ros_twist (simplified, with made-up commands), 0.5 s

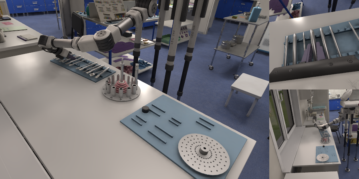R 577 -318 31, -75 -11 -65, -15 99 0, 15. Base. Camera 1138 751 529, -64 -56 -53, -69 72 7

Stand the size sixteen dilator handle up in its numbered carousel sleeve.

twist: {linear: {x: 0.035, y: 0.078, z: 0.089}, angular: {x: 0.06, y: -0.19, z: 0.36}}
gripper: {position: 0.000}
cmd_vel: {linear: {x: 0.000, y: 0.000}, angular: {z: 0.000}}
